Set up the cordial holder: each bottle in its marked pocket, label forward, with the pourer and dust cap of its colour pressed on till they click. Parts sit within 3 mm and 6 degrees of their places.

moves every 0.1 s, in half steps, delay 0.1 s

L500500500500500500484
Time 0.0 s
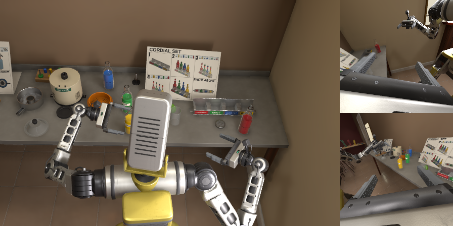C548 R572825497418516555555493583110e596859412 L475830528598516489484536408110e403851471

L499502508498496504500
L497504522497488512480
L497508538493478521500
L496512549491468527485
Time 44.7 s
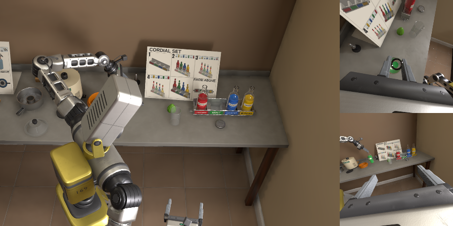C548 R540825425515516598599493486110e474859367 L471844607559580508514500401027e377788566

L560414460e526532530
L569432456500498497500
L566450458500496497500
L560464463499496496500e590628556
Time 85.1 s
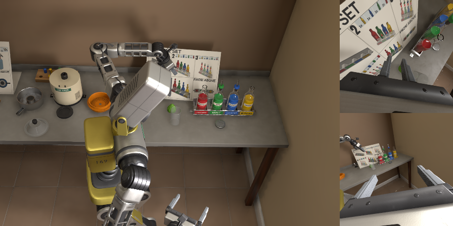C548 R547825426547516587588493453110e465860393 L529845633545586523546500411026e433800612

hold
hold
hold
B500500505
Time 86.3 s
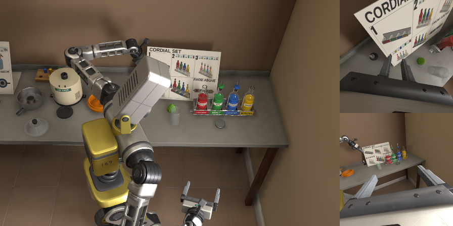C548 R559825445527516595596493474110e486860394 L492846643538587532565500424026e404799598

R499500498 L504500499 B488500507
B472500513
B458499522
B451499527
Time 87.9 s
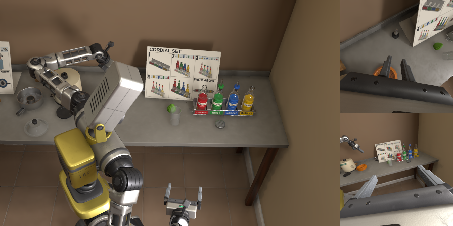C548 R540825443515516598599493486110e473860384 L449846632534587537574500433026e367799576

L399508521500492500500
L385508525500490500500e463496437
L377508525500490500500e466502438
L376506526500490500500e474508447
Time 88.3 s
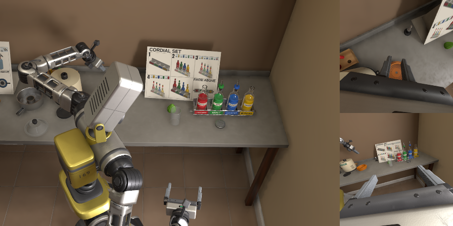C548 R539825443515516598599493486110e473860384 L428848636532587539577500437026e359797564

L376502526500488500500e480508455
L375502525500488500500e486512466
L375502525500488500500e489514473
L376506526500486500500e492514481
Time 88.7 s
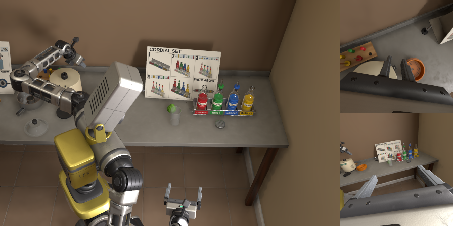C548 R539825443515516598599493486110e473860384 L401848642529586541582499443026e354799554

L377510525500486503500e497514492
L377516525500488503500
L377524525500488500500
L383538526500488500500
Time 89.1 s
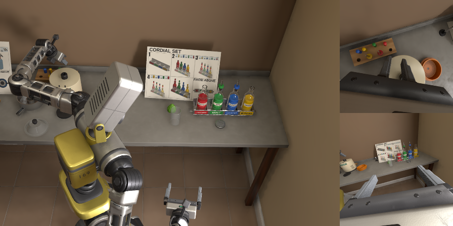C548 R539825443515516598599493486110e473860384 L373851647525587543587500451026e353803552

L390552525501490502500
L415566524501492502500
L438576521501492502500
L467566516500494503500
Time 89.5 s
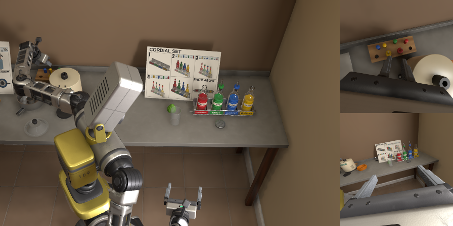C548 R539825443515516598599493486110e473860384 L350861652522586545591499458026e356809558

L487546510
L499524506
hold
hold
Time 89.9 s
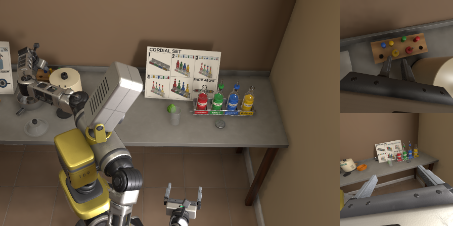C548 R539825443515516598599493486110e473860384 L346872655520587546592500460026e358814562

hold
hold
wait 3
L502508503500492500500
L505516509502486499500
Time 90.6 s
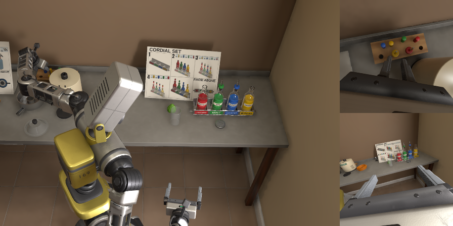C548 R539825443515516598599493486110e473860384 L346872655520587546592500460026e358814562

L506528518502488499500e509518511
L510540525500492500500
L511548527
L510548525
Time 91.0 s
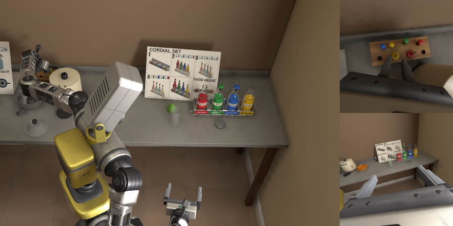C548 R539825443515516598599493486110e473860384 L347877657517586548595500467026e360817565

L507542522
L506534521
L504520512
L502508506
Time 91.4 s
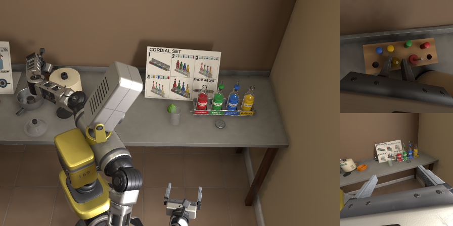C548 R539825443515516598599493486110e473860384 L349887663516587547595500468026e366822572

hold
hold
hold
L500500500500500500474
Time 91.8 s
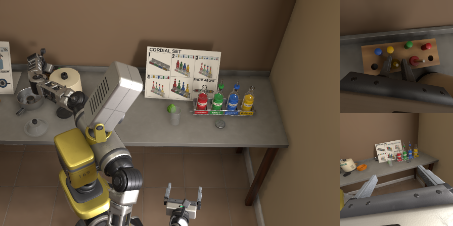C548 R539825443515516598599493486110e473860384 L349888664516587547595500468026e367823573

hold
hold
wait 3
L500480500
L502454499
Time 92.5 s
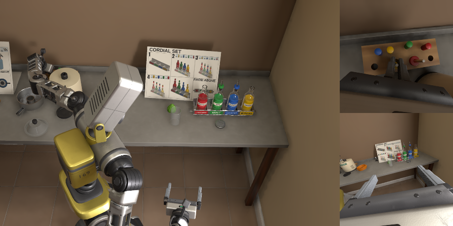C548 R539825443515516598599493486110e473860384 L349888664516587547595500468009e367823573

L509426498
L520406497500502500500e475456474
L545396493500506500500
L573398489500508500500
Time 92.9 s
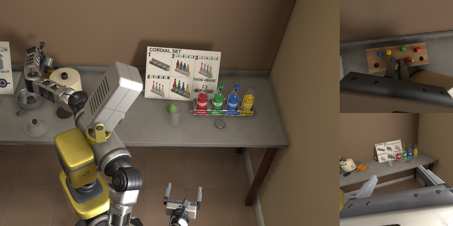C548 R539825443515516598599493486110e473860384 L352874664516587547595500468009e362815569

L599414486500508500500
L614432484499508498500e490466477
L622444483500510497500e495478491
L626452482499510498500e502478499
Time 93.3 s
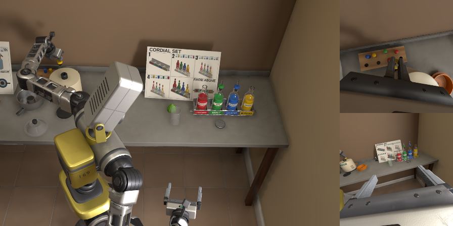C548 R539825443516516598599493486110e473860384 L371855661518587546593501463009e358805563

L629458480500510500500e507482512
L632464480500510500500
L630466481499510498500
L630468481499512498500
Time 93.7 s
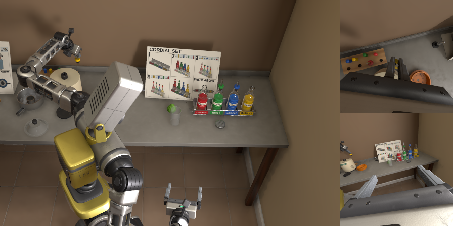C548 R539825443515516598599493486110e473860384 L399845657522587545590501456009e359800565

L630468481500512500500
L629468480500510500500e539502553
L629468480502510499500e545512557
L630466481502510499500
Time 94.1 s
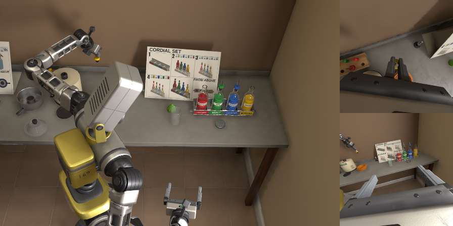C548 R539825443515516598599493486110e473860384 L427838652525587543586500449009e366799575

L630464481499508498500
L628466481499508498500
L622476480500508500500
L609490483500506500500
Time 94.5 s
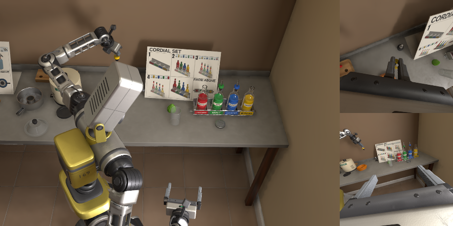C548 R539825443515516598599493486110e473860384 L456830648529587541582500443009e381802589

L574514490500504500500
L538530496
L512522499
L503508498
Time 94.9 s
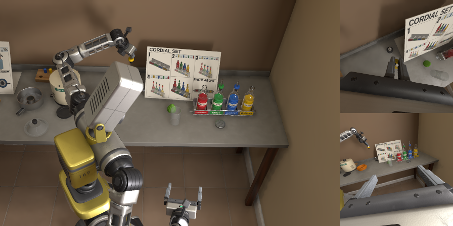C548 R540825443515516598599493486110e473860384 L472832646529587540581500441009e393805597

hold
hold
B501500499
B504500490
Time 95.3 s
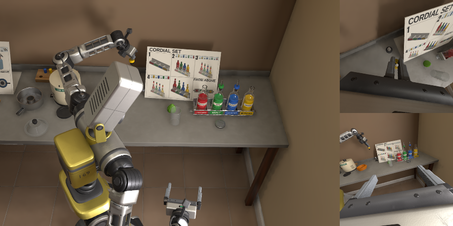C548 R539825443515516598599493486110e473860384 L473833646530587540580500441009e393806596

B510500475
L503500500 B517499458
R502502499 L506502501 B522499445
B525499438
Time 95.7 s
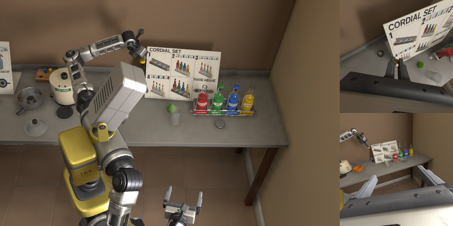C548 R540825437524516596597493477110e470860384 L493833645533587537575500434009e405805602

L502500499 B526499436
B525498439
B521499448
B515499462
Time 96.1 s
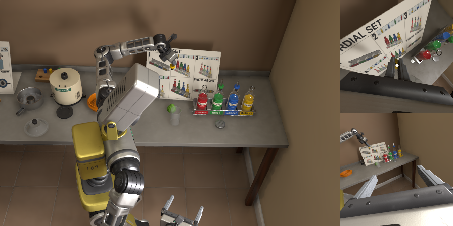C548 R542825424542516589591493459110e462860386 L534834637539587530561500421009e440806612

R498498501 L496498501 B508500480
B506500494
L496498501 B515500500
R501500502 L500502503 B530500499
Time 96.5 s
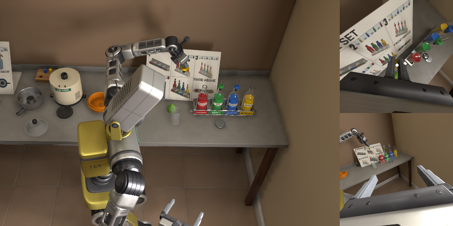C548 R542825420547516587588493454110e460860387 L546833634541587528557500418009e454806614

R507502502 B545500497
B552500496
B553500496
B546500497
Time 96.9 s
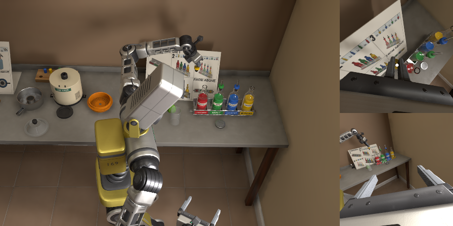C548 R561825424547516587588493453110e476860391 L566834638541587528556500417009e471806618

B534500498
B518500499
hold
hold
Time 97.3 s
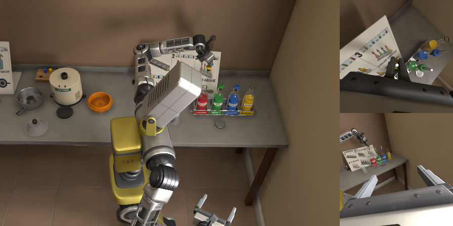C548 R573825427548516587588493453110e491860394 L580834640541587527556500417009e487806621

hold
hold
hold
hold
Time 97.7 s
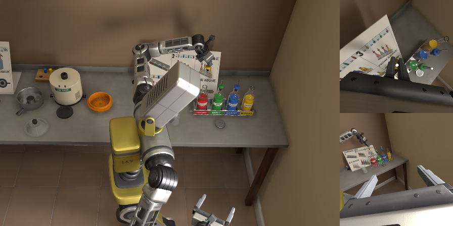C548 R572825426548516586588493453110e490860394 L579833640542587528556500417009e487806621

L520492490500502500500
L543482477
L569470461500504500500
L588460451500508500500
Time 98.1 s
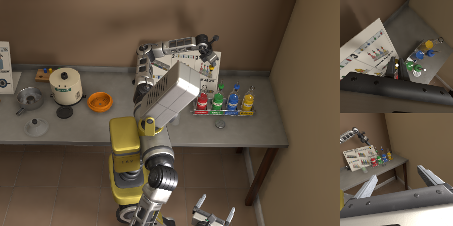C548 R572825427548516586588493453110e490860394 L583832638542587527555500416009e492806621

L601456444502510499500
L604454441502510499500
L605454440502510499500
L605458440500510500500
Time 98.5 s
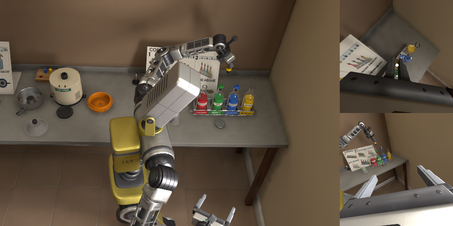C548 R572825427548516586588493453110e490860394 L607821624544587524548500412009e516807618

L602484445500510500500
L593516453502510499500
L566558474502508499500
L539586492500508497500
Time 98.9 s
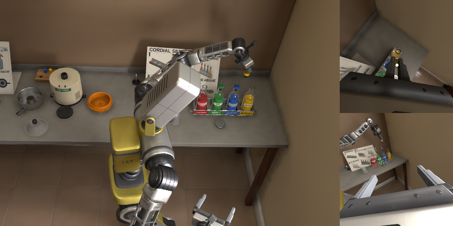C548 R572825426548516586588493453110e490860394 L628820613545587521541500409009e537804607

L520580502
L508556504
L502528503
hold
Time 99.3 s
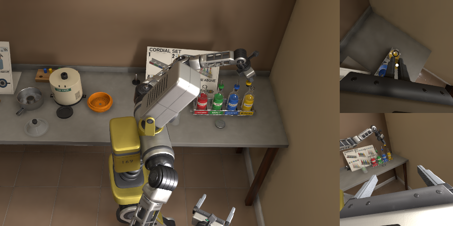C548 R572825427548516586588493453110e490860394 L632835613546587519539500408009e538810606

hold
L500500500
hold
hold
L499500498
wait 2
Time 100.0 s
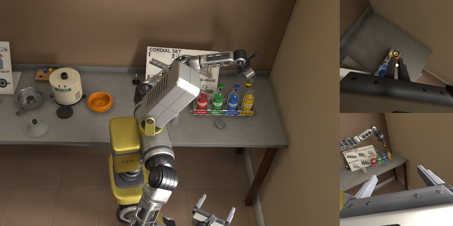C548 R572825427548516586588493453110e490860394 L632835613546586519539500408009e538811607

L498500501
hold
hold
L517502505500502500500
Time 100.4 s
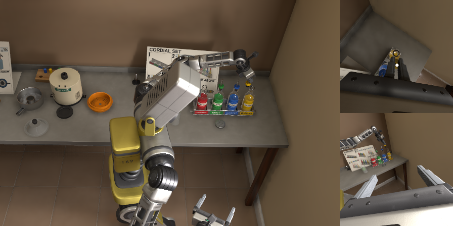C548 R572825427548516586588493453110e490860394 L631835613546587519539500408009e538811607

L533504512
L540508515
L538512516
L524516511
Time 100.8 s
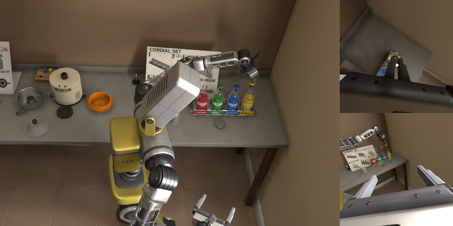C548 R572825427548516586588493453110e490860394 L638837616546587519538500408009e543810603

L511522504
L503526500
L501526502
L498526501
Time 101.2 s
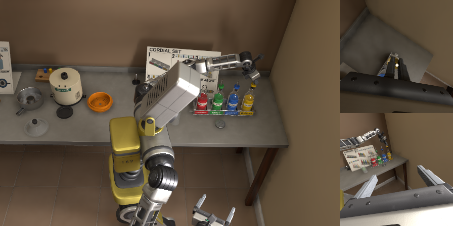C548 R572825427548516586588493453110e490860394 L641842617546586519538500408009e545811600

L500524500
L500522500
L500520500
L500518500
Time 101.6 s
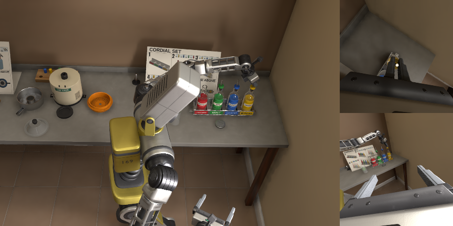C548 R572825426548516586588493453110e490860394 L640846617547586519538500408009e544813601

L500516500500500503500
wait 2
L500510500
L500504500500500503514
L500502500500500503506
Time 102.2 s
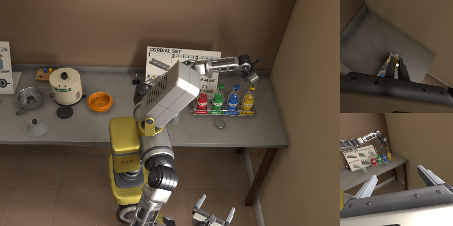C548 R572825426548516586588493453110e490860394 L640846617547586519538500408009e544813601

hold
hold
L500500500500500500511
hold
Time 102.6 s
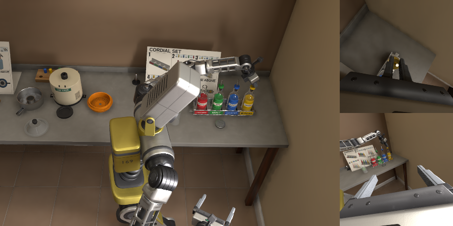C548 R572825426548516586588493453110e490860394 L640846617546587519538500408015e545813601

hold
hold
L497496500
L490482497
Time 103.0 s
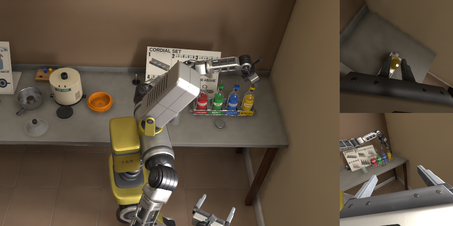C548 R572825427548516586588493453110e490860394 L641846617546587519538500408026e545813601

L481464495
L466448502
L454444519
L448468556500498497500
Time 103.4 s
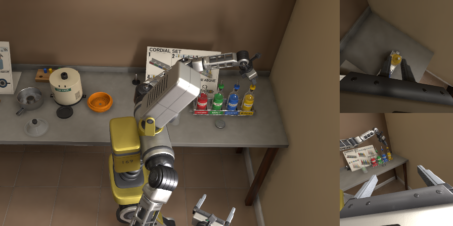C548 R572825426548516586588493453110e490860394 L635838617546587519538500408026e541811604

L444498587500498497500
L432518594502498496500
L419520584502498493500
L405522567
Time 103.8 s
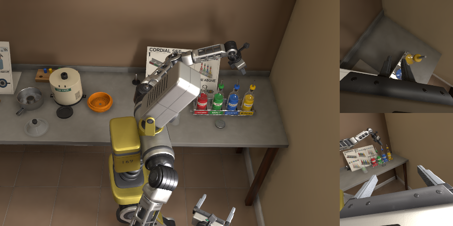C548 R573825427548516586588493453110e490860394 L621837634548585521540500408026e529811612

L397522550502498496500
L391524530503498495500
L389522511501498494500
L395518493500498497500
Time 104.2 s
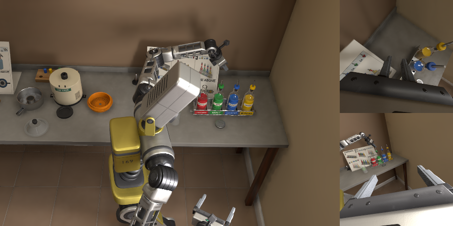C548 R572825427548516587588493453110e490860394 L598842644552582524541501409026e503812620

L410516479500498497500
L434514478
L458508485
L479504493500500500500
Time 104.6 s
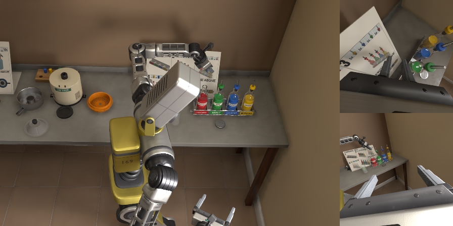C548 R572825426548516586588493453110e490860394 L581845640553581525542500409026e481804620

L493502498
hold
hold
B496500499
L500500500 B488500496
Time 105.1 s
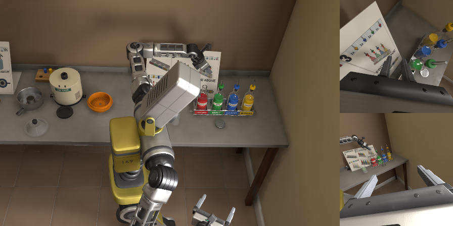C548 R572825427548516586588493453110e490860394 L579845640553581525542500409026e478803620

B475500491
B463500486
B452501482
B444501480
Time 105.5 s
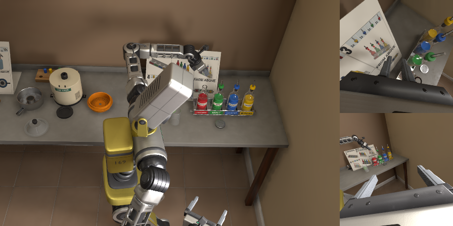C548 R562825423550516585587493451110e478860392 L574845635554581524540500408026e472803618

L500500500 B439501478
B438501477
B438502477
R500500500 B441502478
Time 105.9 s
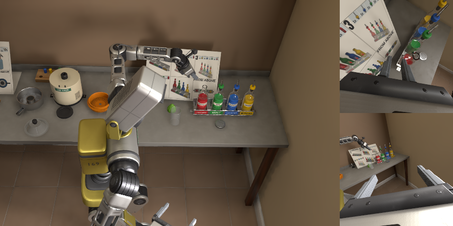C548 R531825414555516582583493445110e447860389 L558845625555581520534500406026e455803615

B448501481
L500500500 B457500484
B467500488
B479500492
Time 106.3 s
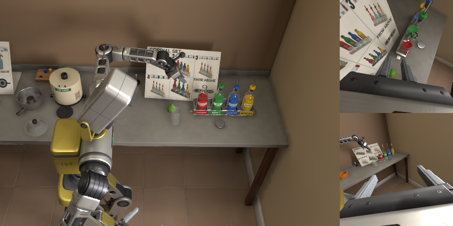C548 R504825407560516578580493440110e418860388 L542845617556581517528500404026e440803612

L501502502 B491500498
B492500509
B482500525
R497498502 L494498502 B468499542
